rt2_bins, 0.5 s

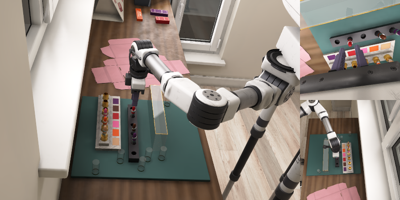R 691 -120 919, 1 1 -100, -1 100 1, 26. Base. Camera 803 848 1723, -14 -76 -63, -99 7 13

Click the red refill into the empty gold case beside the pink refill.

0 127 128 118 128 128 128 195 128 128 128
